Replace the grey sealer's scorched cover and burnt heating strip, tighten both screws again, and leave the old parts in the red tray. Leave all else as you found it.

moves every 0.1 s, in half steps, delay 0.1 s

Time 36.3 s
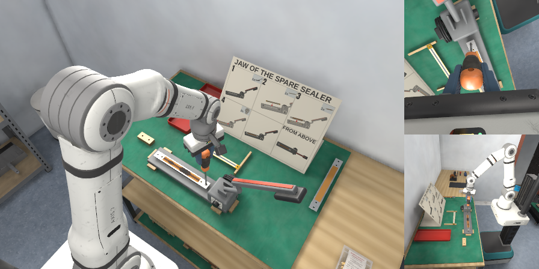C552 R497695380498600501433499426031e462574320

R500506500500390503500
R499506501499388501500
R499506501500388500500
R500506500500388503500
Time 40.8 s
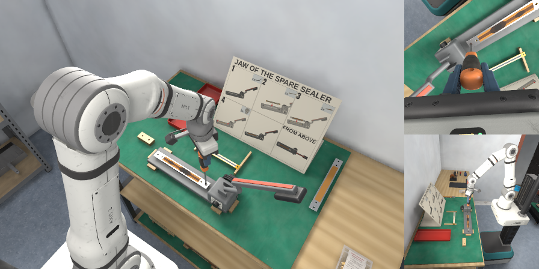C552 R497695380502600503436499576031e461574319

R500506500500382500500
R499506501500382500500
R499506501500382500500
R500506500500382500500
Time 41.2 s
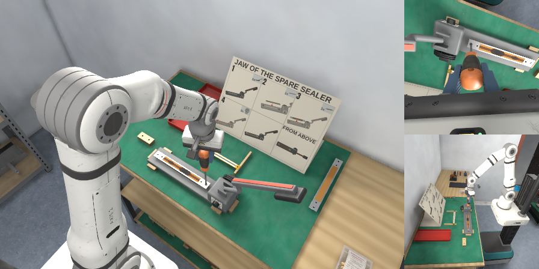C552 R497695380500600503400500500031e462574319

R500506500500382500500
R500506500500384500500
R499506501499384501500
R500506500499382501500
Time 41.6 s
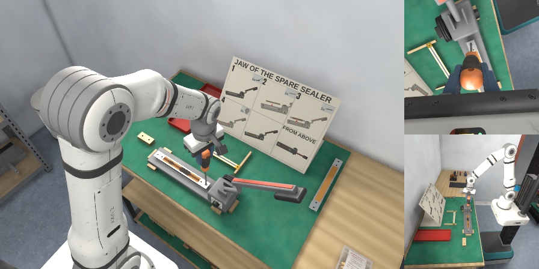C552 R497695380497600501444499417031e462574320

R500506500501382501500
R500506500501382501500
R500506500499382501500
R499506501499382501500
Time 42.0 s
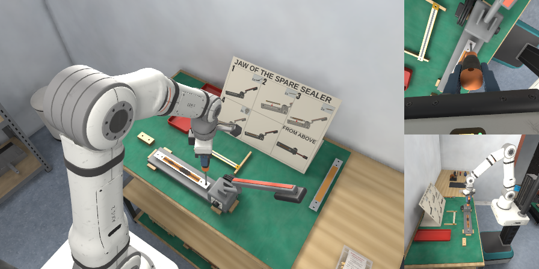C552 R497695380497600498517499401031e463575321

R500506500500390503500
R499506499501432501500
R499506499501474501500
hold
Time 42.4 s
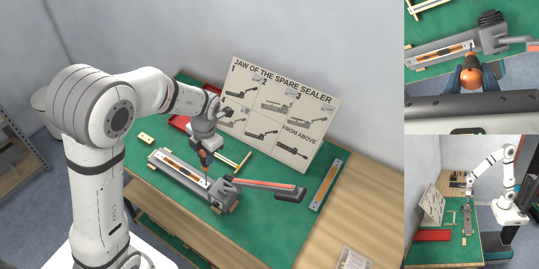C552 R497695380499600497571499429031e462575321

hold
R499496501
R499490501500508500500
R500488500500548500500
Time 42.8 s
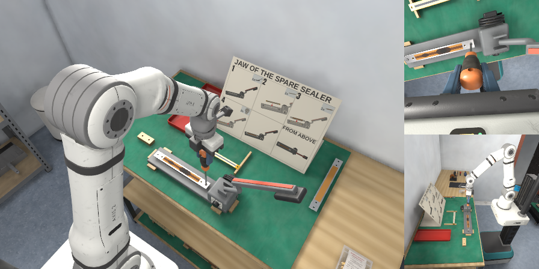C552 R497694380499600497571499430031e462574321

R499494499501590499500
R500498500501610499500
R500500500500614500500
R500500500500616500500
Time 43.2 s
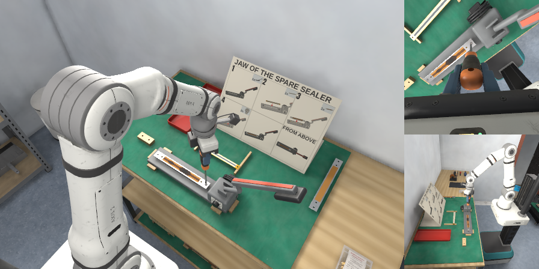C552 R497693380497600499512499401031e462574320

R500500500501616499500
R500498500501616499500
R499498499500614500500
R500500500500614500500
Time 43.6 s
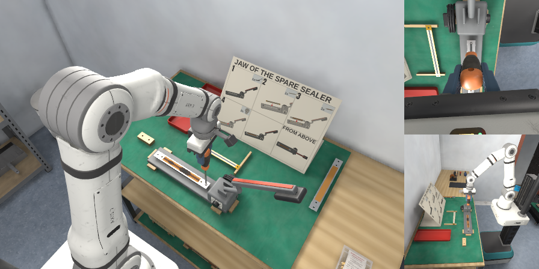C552 R497693380497600501432499427031e461574318

R500500500501616499500
R500498500501616499500
R500498500501616499500
R500500500501614499500
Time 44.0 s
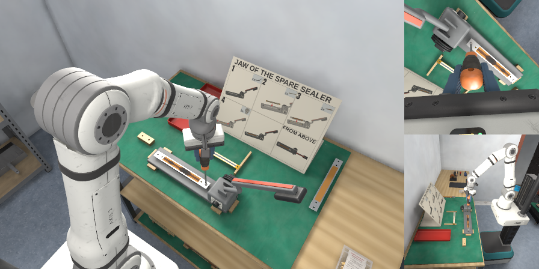C552 R497693380500600503400500505031e461573318

R500500500501614501500
R500500500501616501500
R500500500501616499500
R500500500501616499500
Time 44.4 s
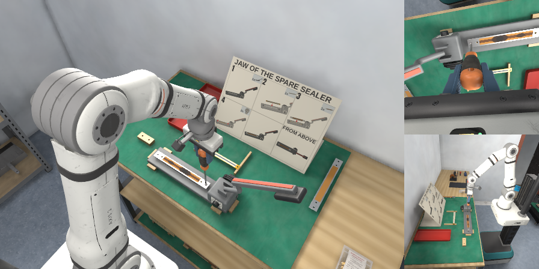C552 R497693380502600503439499579031e460573318

R499498499501616499500
R500498500500616500500
R500500500500614500500
R500500500501614499500
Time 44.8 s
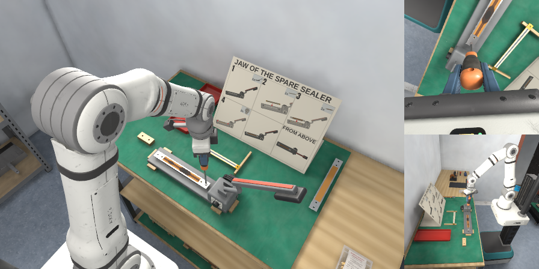C552 R497693380504600500521500598031e460574319

R500500500501608499500
R500506500501568499500
R500514500500516500500
R500512500500456500500
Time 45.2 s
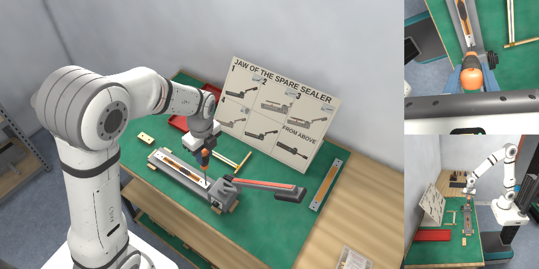C552 R497694380503600498574499568031e461574320

R500504500500408500500
R500504500500388500500
R500504500499384501500
R500504500499382501500
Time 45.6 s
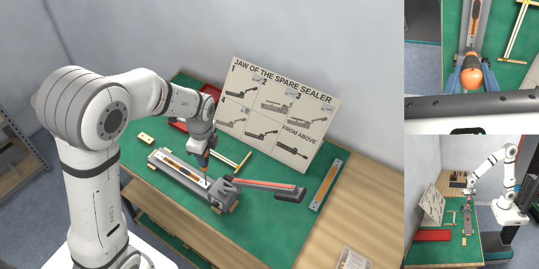C552 R497695380504600500517499599031e461574319

R500504500499382501500
R500504500499384501500
R500504500499384501500
R500504500499382501500
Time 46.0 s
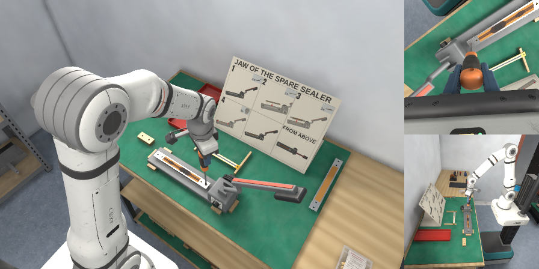C552 R497694380502600502428500569031e461574319

R500504500500382500500
R500504500500384500500
R500506500499384501500
R500504500499382501500
